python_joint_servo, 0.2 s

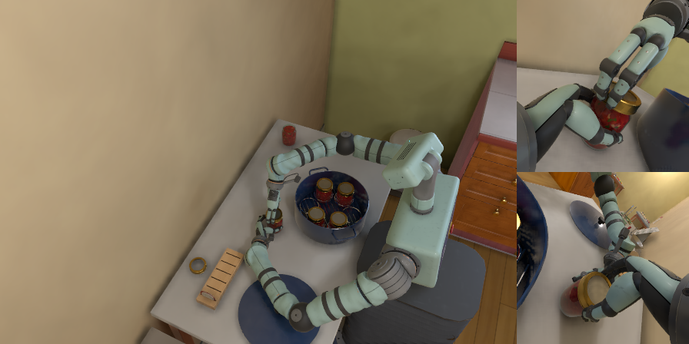R joints 86 28 -62 69 126 -79 -24, 541 47 933, 0 -1 -100, -13 99 -1, 61, tips 12 1 104, 18 75 105, 3 75 105. L joints 49 42 -45 79 140 -47 12, 540 47 881, -39 -86 -33, -91 42 0, 60, tips 13 -5 104, 18 -78 106, 3 -78 105. Torso joints 217. Base. Camera 105 937 2345, 32 -57 -76, -90 -44 -4
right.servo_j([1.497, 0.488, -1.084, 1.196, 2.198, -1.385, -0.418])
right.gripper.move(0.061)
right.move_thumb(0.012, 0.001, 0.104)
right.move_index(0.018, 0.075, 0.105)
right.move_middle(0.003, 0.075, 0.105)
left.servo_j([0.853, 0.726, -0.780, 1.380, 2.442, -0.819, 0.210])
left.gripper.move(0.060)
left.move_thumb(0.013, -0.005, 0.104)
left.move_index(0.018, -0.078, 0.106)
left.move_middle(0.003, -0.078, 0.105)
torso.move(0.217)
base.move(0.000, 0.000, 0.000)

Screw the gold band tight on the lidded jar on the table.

right.servo_j([1.532, 0.613, -1.225, 1.461, 1.828, -1.071, 0.171])
right.gripper.move(0.044)
right.move_thumb(0.015, 0.028, 0.102)
right.move_index(0.017, 0.064, 0.105)
right.move_middle(0.003, 0.069, 0.104)
left.servo_j([0.850, 0.724, -0.777, 1.377, 2.443, -0.819, 0.205])
left.gripper.move(0.045)
left.move_thumb(0.013, -0.031, 0.101)
left.move_index(0.017, -0.064, 0.106)
left.move_middle(0.003, -0.068, 0.104)
